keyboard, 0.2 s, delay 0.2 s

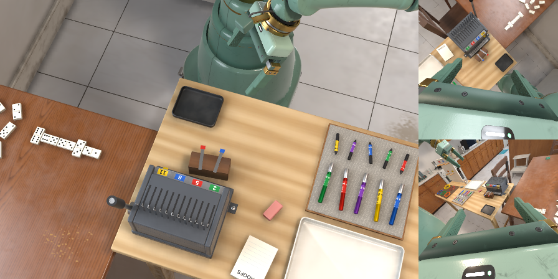R -257 978 984, 35 33 -88, -94 9 -34, 110. L 48 970 600, -45 88 -17, -27 5 96, 110. Camera 1361, -2 91 41, 100 2 0

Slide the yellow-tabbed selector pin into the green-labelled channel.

L> a19 f25 s2 i1 e2 j6
